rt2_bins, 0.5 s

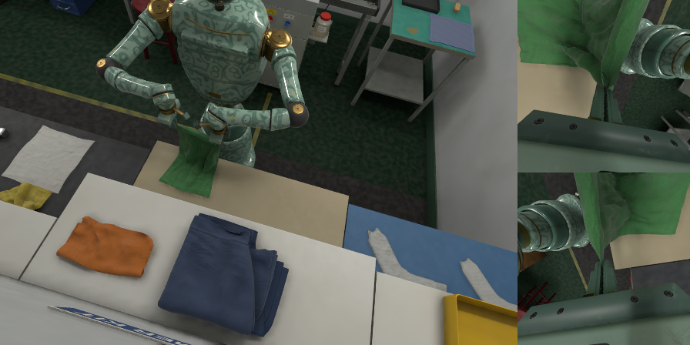R 393 -98 170, -9 0 -100, 100 0 -9, 2. L 397 111 144, -10 0 -99, -99 0 10, 3. Base. Camera 1037 349 1198, -46 -3 -89, -26 96 10

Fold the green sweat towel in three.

0 111 128 107 128 138 128 251 111 128 107 128 140 127 253 128 128 128
